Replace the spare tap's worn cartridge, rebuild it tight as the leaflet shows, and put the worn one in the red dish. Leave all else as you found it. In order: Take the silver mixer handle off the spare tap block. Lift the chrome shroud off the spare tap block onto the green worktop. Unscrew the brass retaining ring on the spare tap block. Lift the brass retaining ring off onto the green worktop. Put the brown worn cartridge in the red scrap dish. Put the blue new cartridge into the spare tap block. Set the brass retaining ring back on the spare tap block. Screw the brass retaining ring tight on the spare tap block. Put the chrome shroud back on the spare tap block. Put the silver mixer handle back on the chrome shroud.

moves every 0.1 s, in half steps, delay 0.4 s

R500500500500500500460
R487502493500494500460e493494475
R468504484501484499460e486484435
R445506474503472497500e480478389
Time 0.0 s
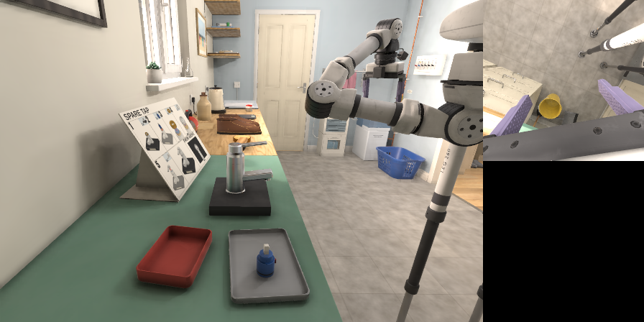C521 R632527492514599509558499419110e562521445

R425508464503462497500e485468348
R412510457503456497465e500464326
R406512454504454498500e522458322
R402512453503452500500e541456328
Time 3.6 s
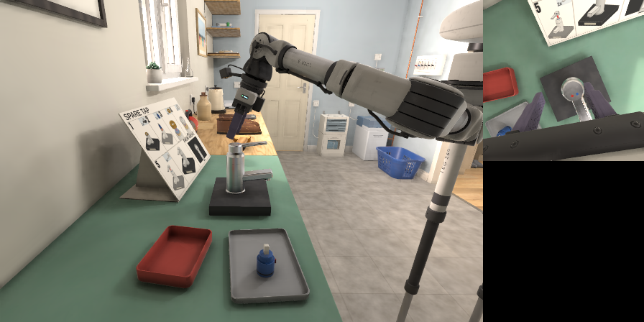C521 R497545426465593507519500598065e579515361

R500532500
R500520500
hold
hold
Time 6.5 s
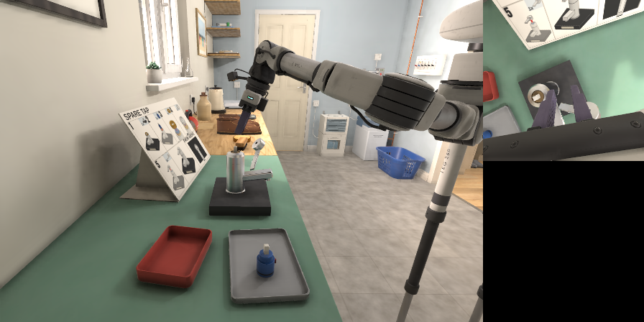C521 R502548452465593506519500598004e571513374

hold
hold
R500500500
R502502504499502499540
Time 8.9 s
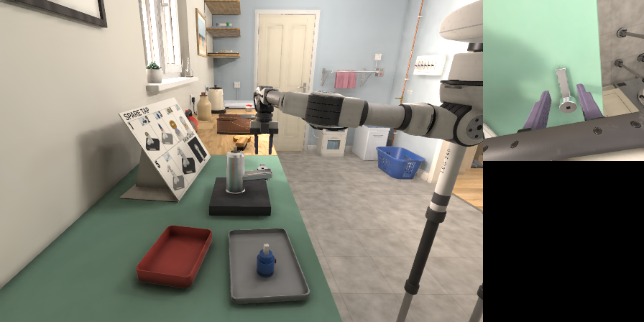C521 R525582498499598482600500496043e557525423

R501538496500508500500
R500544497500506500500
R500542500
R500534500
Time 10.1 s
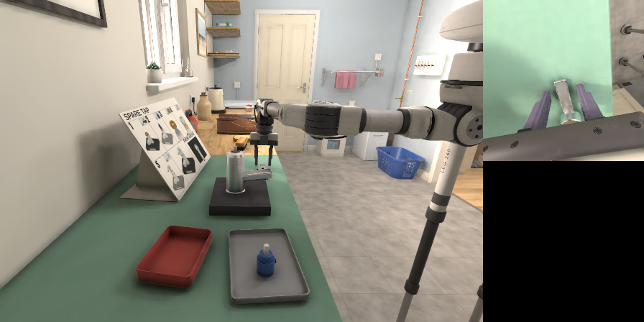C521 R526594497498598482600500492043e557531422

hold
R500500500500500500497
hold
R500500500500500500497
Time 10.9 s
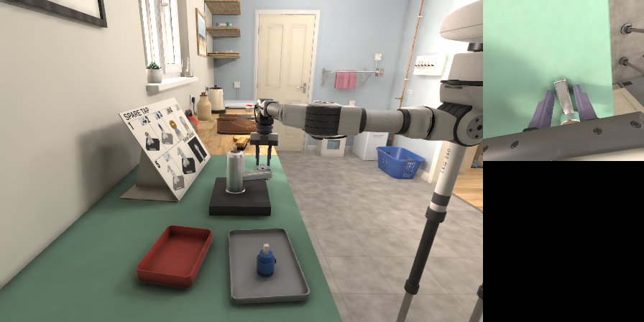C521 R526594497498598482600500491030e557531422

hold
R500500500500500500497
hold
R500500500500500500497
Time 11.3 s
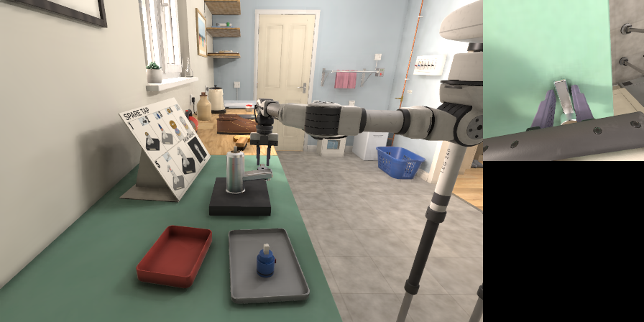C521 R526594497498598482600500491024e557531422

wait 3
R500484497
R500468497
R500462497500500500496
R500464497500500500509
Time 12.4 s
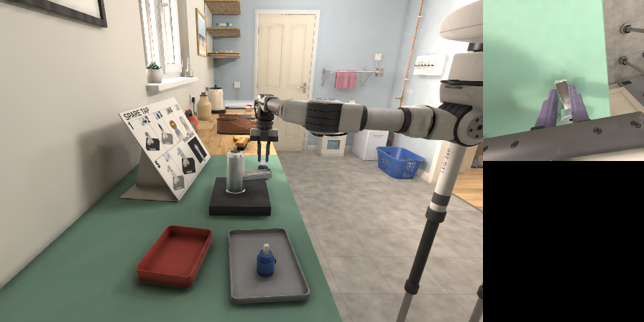C521 R525587497498598482600500491020e557528421

R500472492
R500476489e502476491
R498478487e504470490
R498480487e504472490
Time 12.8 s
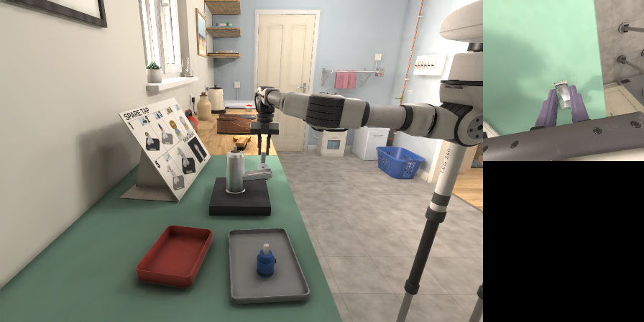C521 R525581495498598482600500491020e557524420

R499484486e502482489
R499488486e502488486
R499486486
R498486487
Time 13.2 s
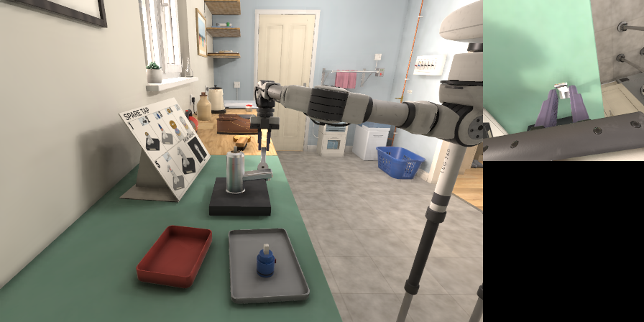C521 R525575492498598482600500491020e558519418

R500490492
hold
hold
hold
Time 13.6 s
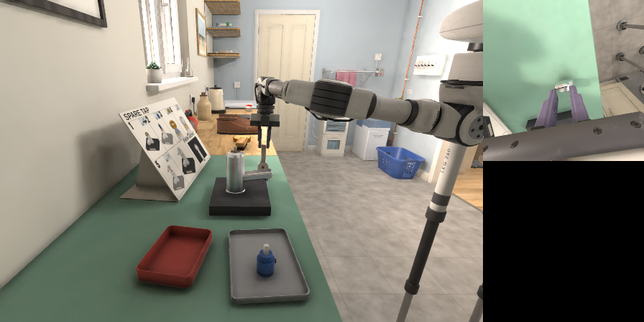C521 R525573490498598482600500492020e558516415

R500498500489500500500e502482524
R501498501477500501500e506466549
R500498503468500503500
R500496503465500503500e512474576
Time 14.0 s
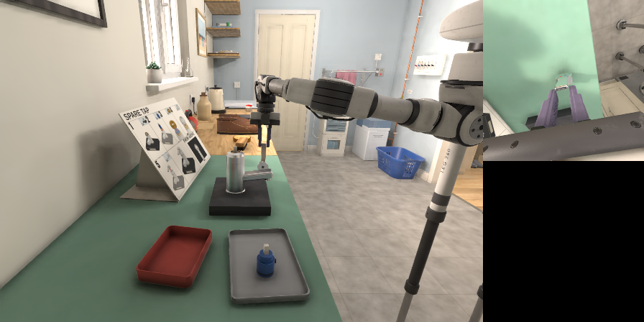C521 R525572489498598482600500492020e558516414

R500496500462500503500e516476577
R500496500463500504497
R501496496470500503496e514490559
R500498489476500502500e514484540
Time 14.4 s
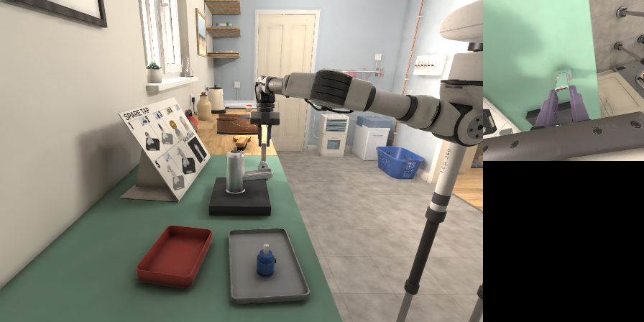C521 R525571489497593465600500491020e560510427

R498498490487500502500e509486522
R500500497497500500497e502496510
R500498500500500500500e499502501
R500500500500500500497e500500500
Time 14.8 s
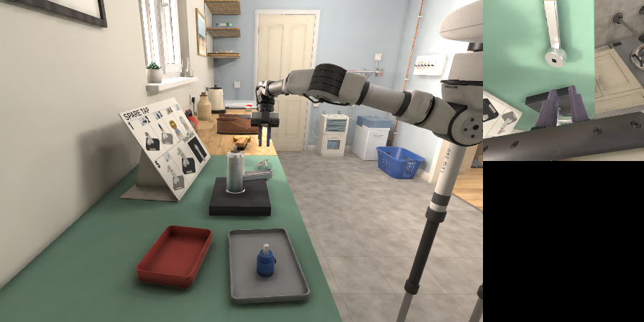C521 R525571488495582443600500492015e563507440

hold
R500500500500500500497
hold
R500502500503500500540
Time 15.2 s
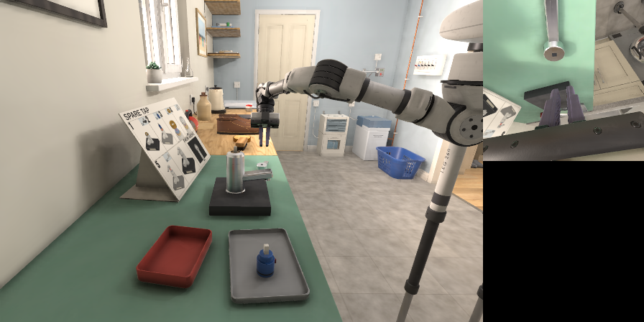C521 R525570487495580440600500492008e563507441

R499506501514500499540
R499510501527502497540
R499514501538504497540
R499518504549504496540
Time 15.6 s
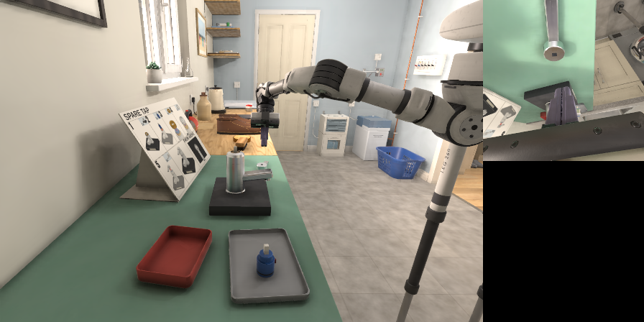C521 R525571487495580440600500492000e563506441

R497520506555502493540
R497520506558502493534
R498518509558504493500
R499516507559504492500
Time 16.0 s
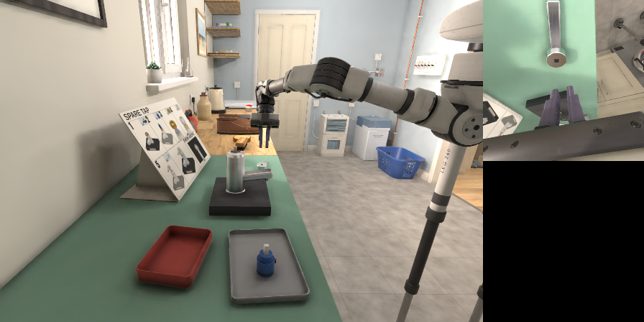C521 R524573488496591459599500490027e561505426

R499514507559504492500
R499512507559502492500
R499512507558502493500
R499510504558504493500
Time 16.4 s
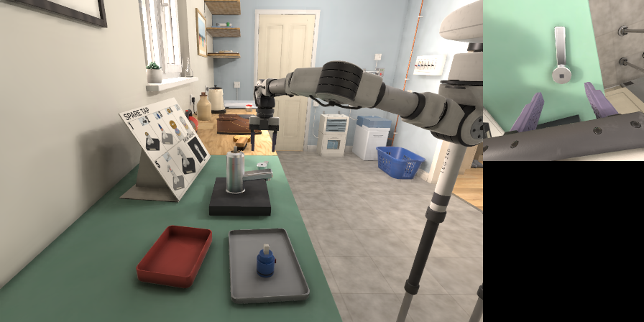C521 R524577490500600500599500488068e560511403

R499508504553504492500
R500506503546502494500
R500504503535502494500
R500502500522500496500
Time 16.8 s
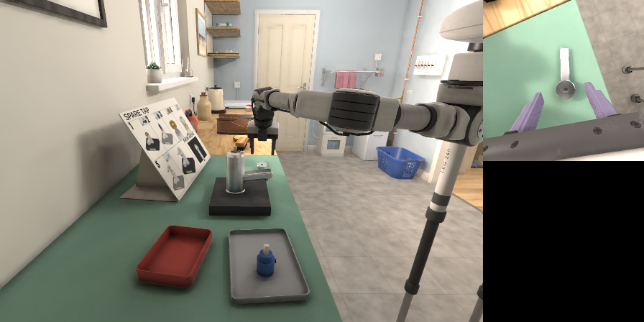C521 R524579491506590543599500486068e563528383

R500502500510500498500
hold
hold
R501520501500502500500
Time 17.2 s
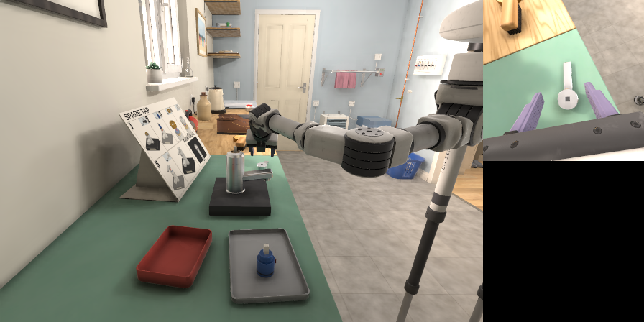C521 R524580492511573568599500484068e568543376

R503538503500502500489
R503548503500502500500
R501550501500502500500
R500540500
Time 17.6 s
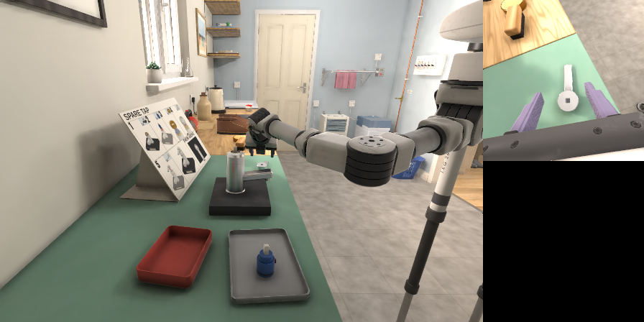C521 R524582492511571570599500484068e568545376

R500528500
R500514500
hold
hold
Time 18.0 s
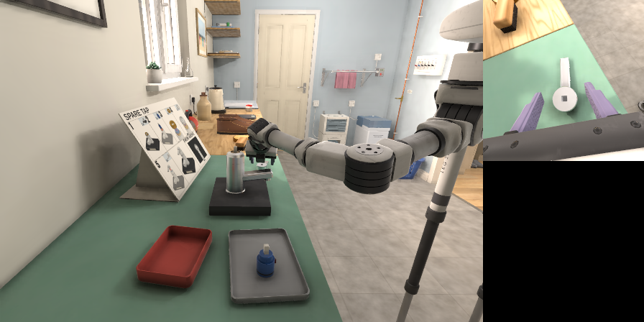C521 R525591492512571570598500482058e569551376

R500500500500500500460
R500500500500500500460
R500500500500500500460
R500500500500500500460
R500500500500500500460
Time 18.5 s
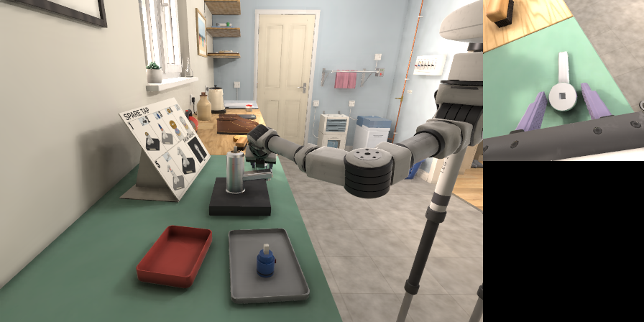C521 R525593492512571570598500482057e569551376

hold
hold
hold
hold
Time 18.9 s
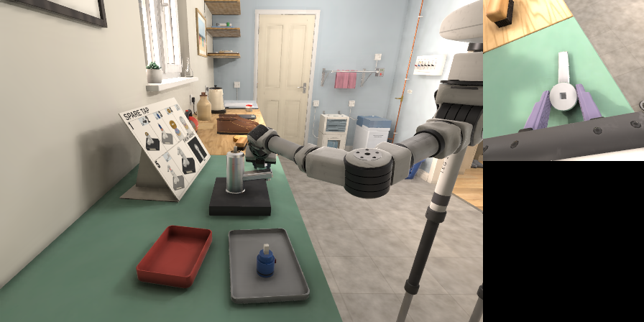C521 R525593492512571570598500482041e569551376

hold
R500488500
R500474500
R498464496490502502500
R497460494480502504500
R495460490471504506500
R494464486461506507500
R491466483449506511500
R489464482440506512500
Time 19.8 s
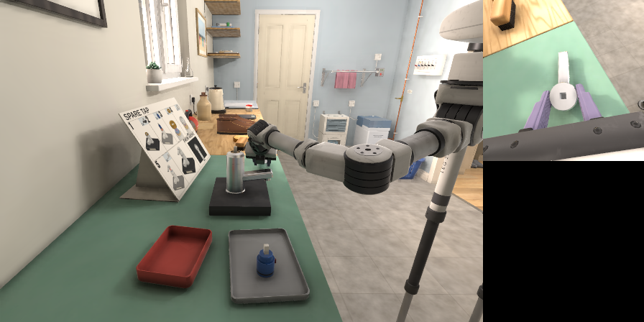C521 R524588492512574566598500482041e567544378

R489462479435508514500
R488464478436508517500
R486468477436508517500
R486474477434508518500
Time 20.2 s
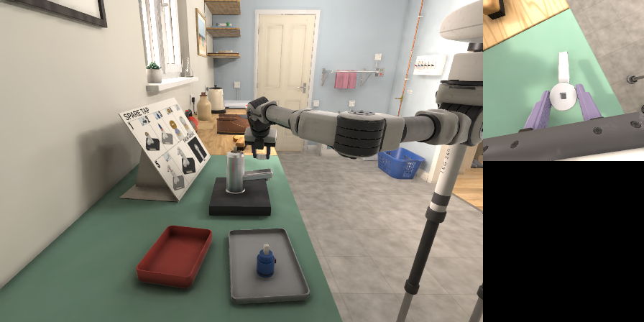C521 R523580489509592538597500478041e562523389

R486480477434508521500
R485486478434508521500
R484492479439506520500
R485500481444506519500
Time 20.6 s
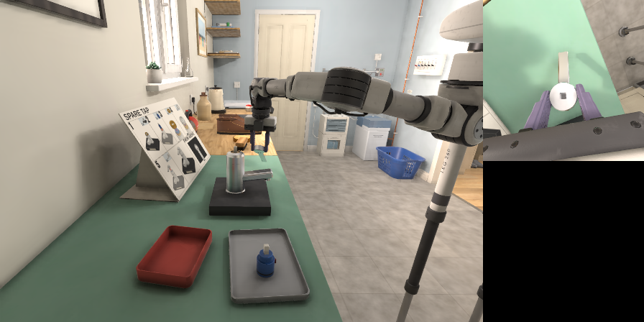C521 R520573484498600491596500472041e561506410

R488508484451506518500
R492512488458506516500
R494512492469504510500
R496510496480504506500
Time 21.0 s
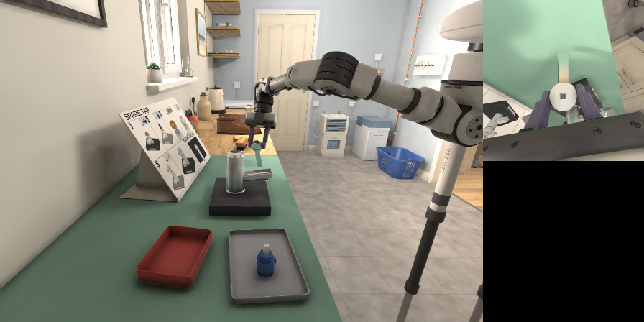C521 R516570479481584448594500466041e562502429

R497506497490502505500
hold
hold
R500500500500500500509
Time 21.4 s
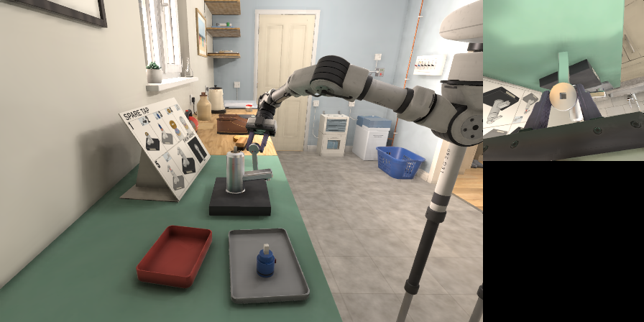C521 R514572477472564429593500463041e563505439

hold
R501502501
R503504506
R505506513
R508506518
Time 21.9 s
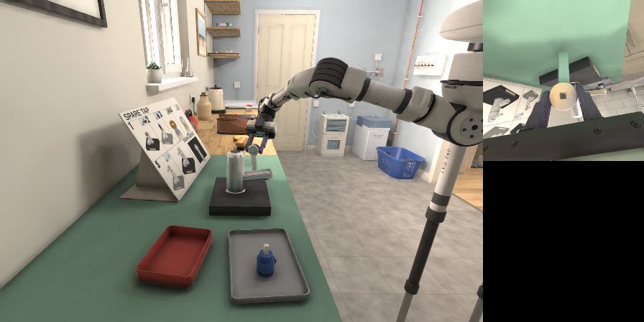C521 R514573476470562427593500462041e563506439

R509506522
R510506525
R511508529506500497500
R513512531511500494500
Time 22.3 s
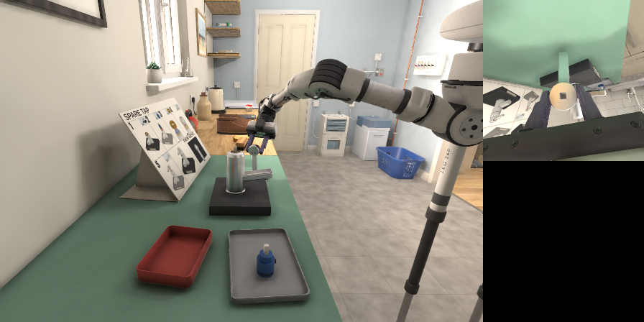C521 R515574479470562427593500462042e563507441

R514518535521500492500
R514522535528500490500
R513526533531500487500
R511528529535500486500
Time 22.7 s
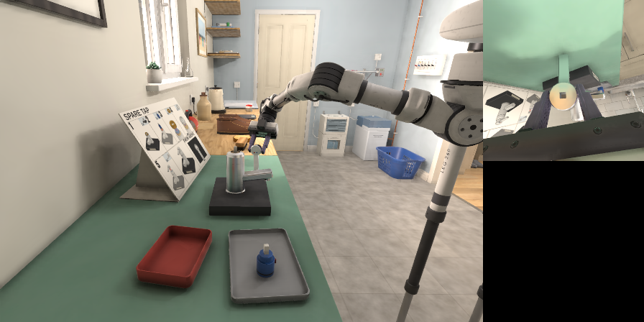C521 R518576485472565430593500462042e564509445

R510528528536500484500
R510530525535502486500
R509530522535502486500
R506530520536500487500
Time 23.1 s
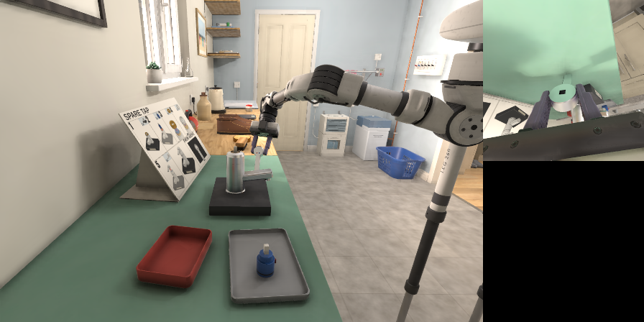C521 R521582493479583449593500463042e562510441

R505528515536500487500
R505528513535500486500
R503524508531500487500
R502520507526500489500
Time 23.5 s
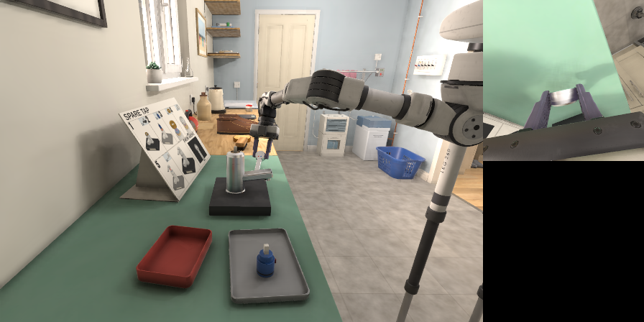C521 R523587497487594469593500462042e559514431

R502518504522500491500
R501514501518500492500
R500508500511500497500
hold
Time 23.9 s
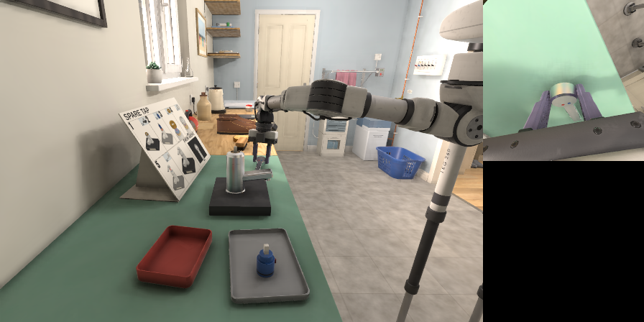C521 R524593499496600492593500462042e558519420

hold
R500502500499500499518
R500500500
hold
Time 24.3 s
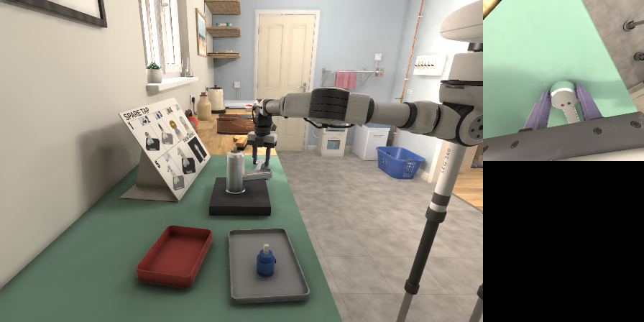C521 R524594500500600501593501462042e557522416

R500496500
R500480500
R500460500501498501517
R500444500503492500500
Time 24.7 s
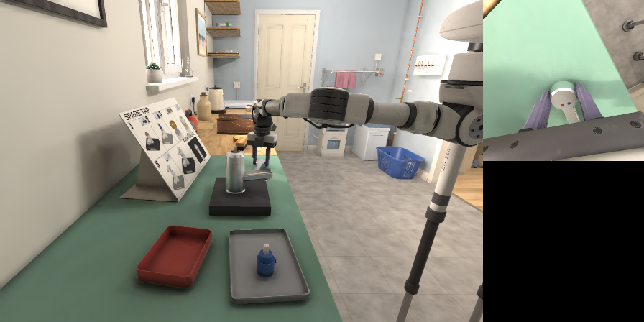C521 R524594500500600500593500462048e557522416

R501434499504482498500
R497420492508462497500
R494410480511446497500
R487410467515436498500
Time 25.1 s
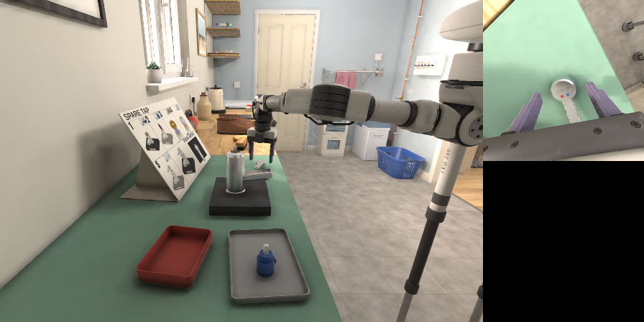C521 R524587500500600501594500465077e558518415

R482416454516434501500
R476428437514436502500
R473440426514438502500
R470452418513442504500e529480421
